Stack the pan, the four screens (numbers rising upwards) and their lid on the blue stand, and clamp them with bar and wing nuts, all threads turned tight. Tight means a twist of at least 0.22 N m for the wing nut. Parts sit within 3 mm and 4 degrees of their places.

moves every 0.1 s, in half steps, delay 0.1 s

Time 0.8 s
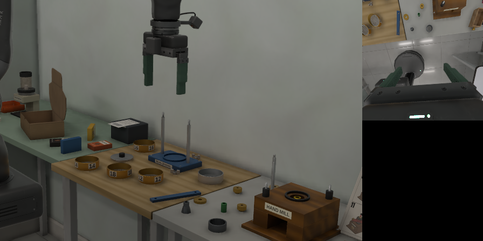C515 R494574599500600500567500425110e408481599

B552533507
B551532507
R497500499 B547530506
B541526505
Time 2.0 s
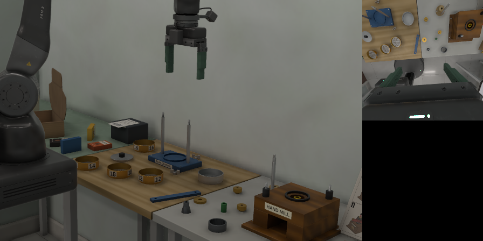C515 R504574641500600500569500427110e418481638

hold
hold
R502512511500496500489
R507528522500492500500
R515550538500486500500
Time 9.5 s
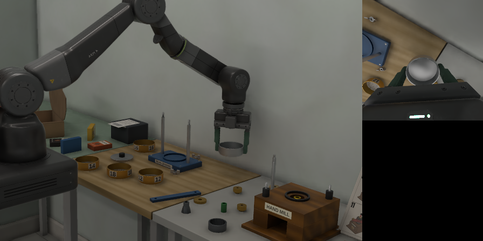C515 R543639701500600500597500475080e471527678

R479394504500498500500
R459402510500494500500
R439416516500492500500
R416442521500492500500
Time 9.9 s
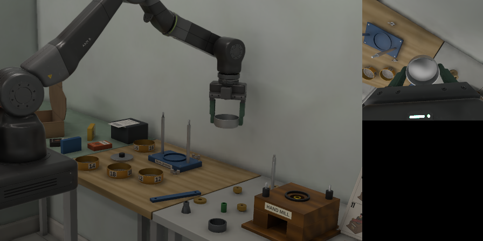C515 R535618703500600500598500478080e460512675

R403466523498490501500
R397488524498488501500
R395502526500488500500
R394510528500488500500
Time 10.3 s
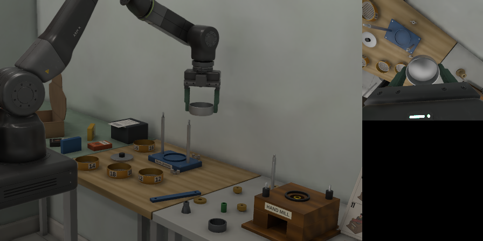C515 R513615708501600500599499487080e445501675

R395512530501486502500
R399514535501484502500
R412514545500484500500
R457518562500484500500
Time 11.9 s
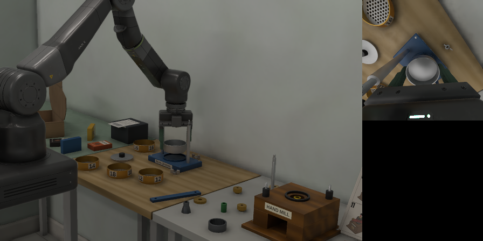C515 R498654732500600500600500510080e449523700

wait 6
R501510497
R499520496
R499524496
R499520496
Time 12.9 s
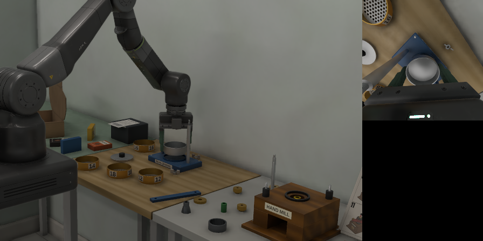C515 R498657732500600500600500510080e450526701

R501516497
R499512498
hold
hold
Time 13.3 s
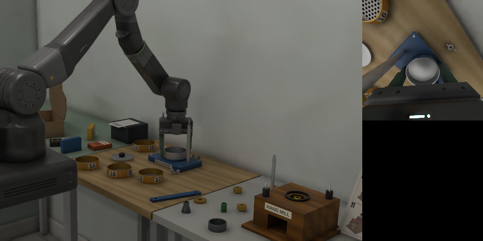C515 R498661732500600500600500510080e451527702

R499502498500500500518
hold
hold
hold
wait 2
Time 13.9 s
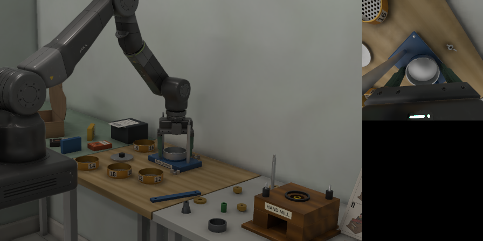C515 R498661732500600500600500510098e451528702

hold
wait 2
R499484498500496500500
R500464500500488500500
R508442505500478500500
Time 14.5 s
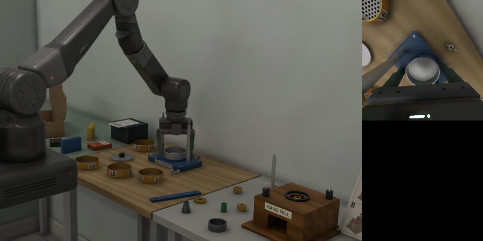C515 R498659732500600500599500512098e450525701

R519430514502470499460
R542442528501466494460
R561468542503466491460
R567504547505466490500
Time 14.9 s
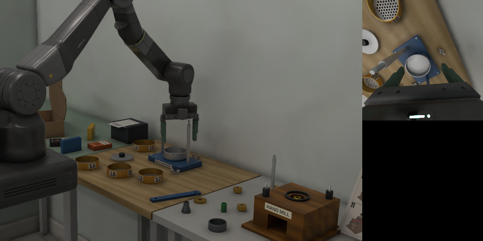C515 R505646737503600501594497535098e450523699

R563530545505464490460
R541548530503468493460
R521556515501474497465
R508544505502484499500
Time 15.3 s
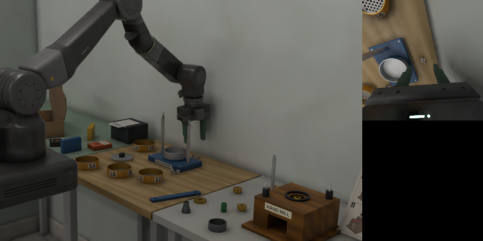C515 R516654745507600504582492557035e456535704

R500528500
hold
hold
R499498498
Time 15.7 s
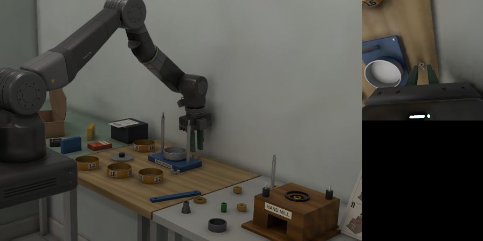C515 R517659745507600505579491560023e457537704

hold
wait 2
R499506498
R499516498
R499524498
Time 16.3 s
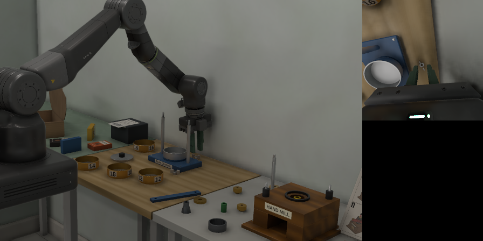C515 R517661745507600505579491560023e457538705

R500526500
R497522499
R497514499
R499506498
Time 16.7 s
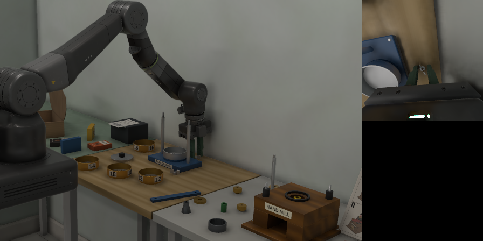C515 R517666745507600505579491560023e458542706

hold
hold
R499498498500500500477
hold
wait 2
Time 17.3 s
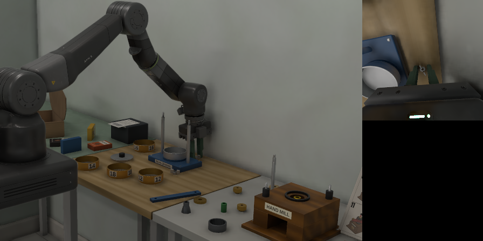C515 R517667745507600505579491560019e458542706

hold
hold
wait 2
R499484498
R496464498
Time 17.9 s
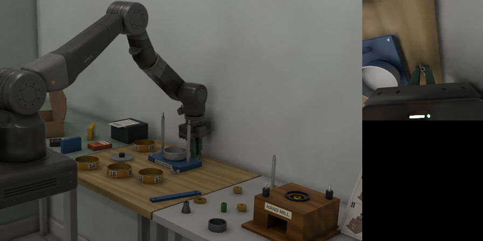C515 R517666745507600505579491560012e458541706

R490434492
R480416484
R462418467
R445434452
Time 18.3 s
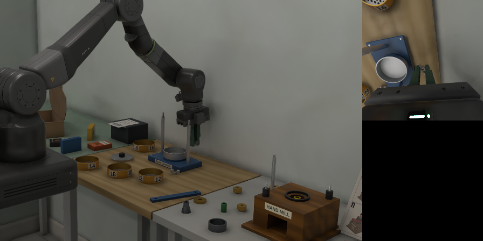C515 R512650741507600506579491560012e453527700

R431458442
R424480435
R420492433
R420500433
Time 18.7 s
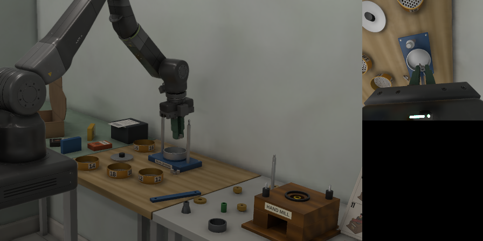C515 R496644728507600506579491560012e444512693

R422512431
R427526435
R436550446
R451570458
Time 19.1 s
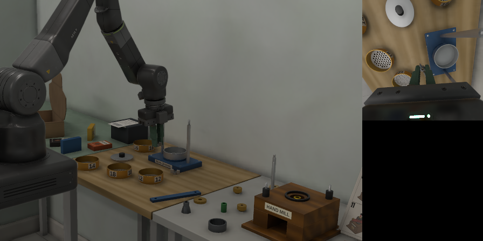C515 R480650714507600506579491560012e440509692

R471576474
R485568488
R494548494
R499526498
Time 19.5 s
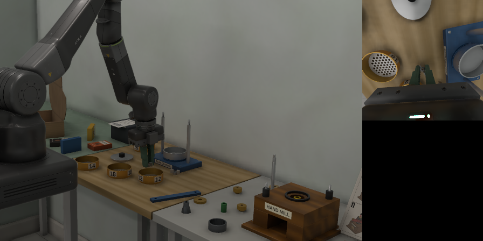C515 R476665710507600505579491560012e445519699

R500510500
hold
hold
R499500498500498500523
hold
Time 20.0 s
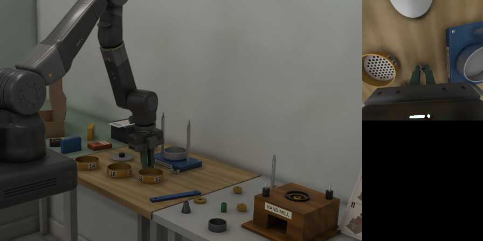C515 R476667710507600505579491560012e446520700

hold
hold
hold
hold
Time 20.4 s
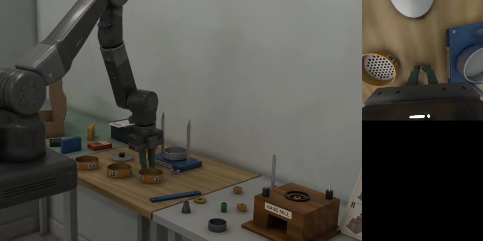C515 R476667710507600505579491561035e446520700

hold
hold
R499486498500506500500
R499470496500514500500
R501454490500522500500
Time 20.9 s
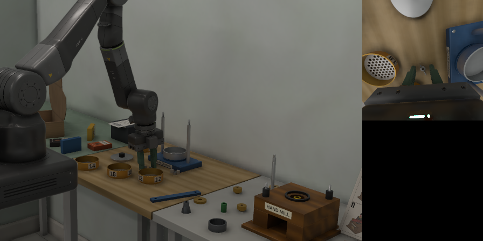C515 R476665710507600505581491558035e444517698

R504448476500530500540
R505456453498534504540
R508468435497534509540
R510476427497534509540
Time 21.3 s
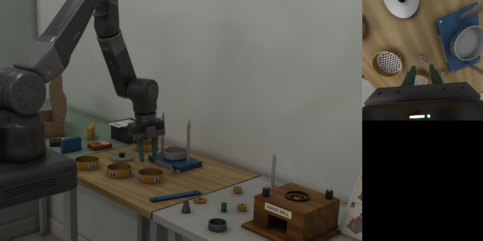C515 R477655703506600502592494538054e444509689

R508482428497534509533
R506500446497532507500
R506516465499528503500
R502522482500516500500
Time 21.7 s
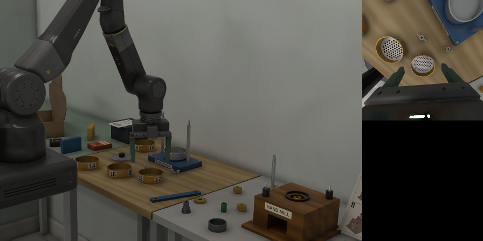C515 R479653689500600500599500514098e449508683

R498518494500506500500
R497510499
hold
hold
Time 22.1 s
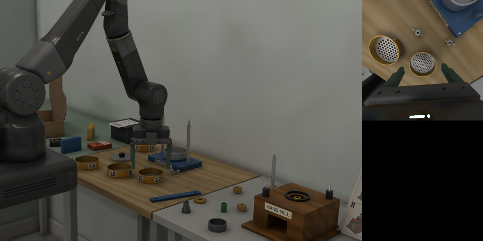C515 R480657688500600500600500509098e450510684

R498508501
R498520501
R500528500
R499530498
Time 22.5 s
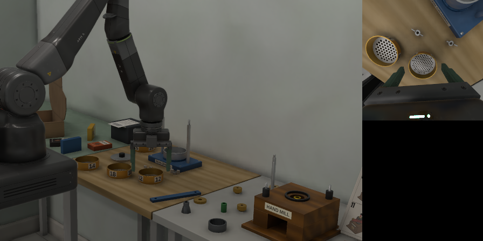C515 R480661688500600500600500509098e453513686

R499524498
R499516498
R497508499
R497502499
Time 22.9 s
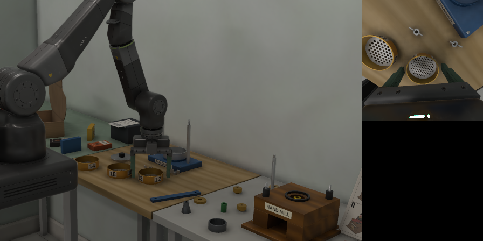C515 R480665688500600500600500509098e455517688

hold
R499498498500500500460
R499498498500500500460
R500500500500500500460
hold
R499498498500500500460
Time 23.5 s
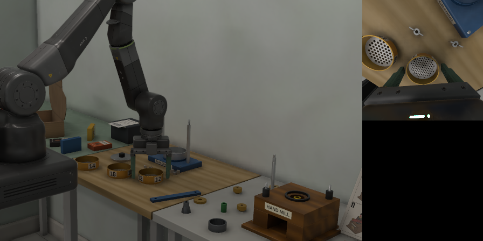C515 R480665688500600500600500509080e455517688

R499498498500500500490
R497498499500500500490
R497498499500500500490
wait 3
R500500500
hold
hold
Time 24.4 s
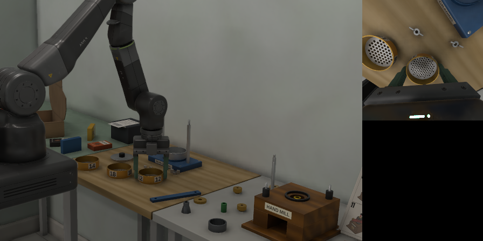C515 R480665688500600500600500509080e455517688

hold
R499482498
R498462501
R495436510
R494418523
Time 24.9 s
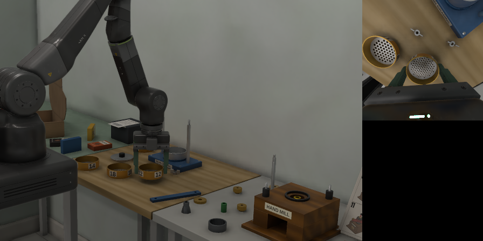C515 R479657689500600500600500509080e450511685

R489418545
R487430568
R495436580
R507438581
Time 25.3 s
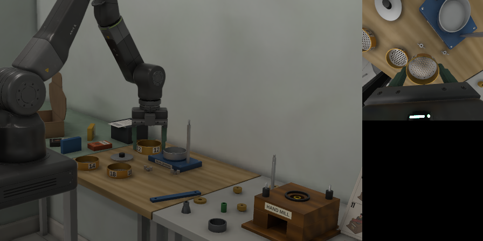C515 R478641703500600500600500509080e437501683

R525438575
R539440570
R550444565
R559456562
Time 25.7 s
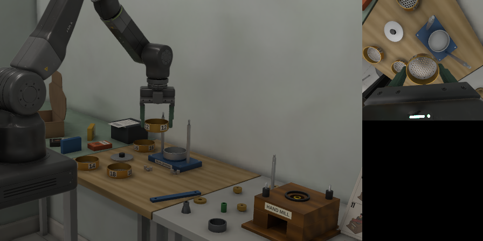C515 R485628719499600500600501509080e435500684

R562492558
R554532551
R538568533
R520588516
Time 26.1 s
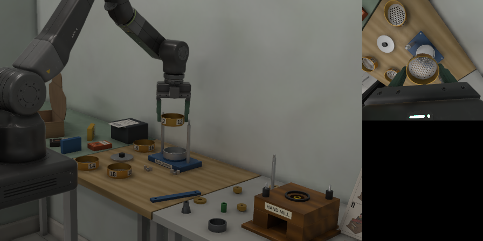C515 R497633730499600500600501509080e443511692

R505588504
R500574500
R499548498
R499526498
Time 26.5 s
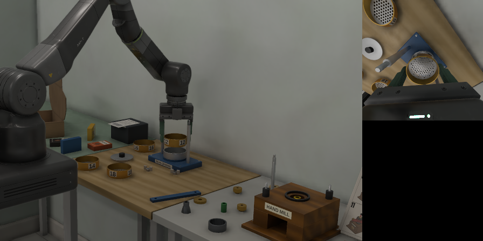C515 R498650731499600500600501509080e448520698

R499510498
hold
hold
R498504497
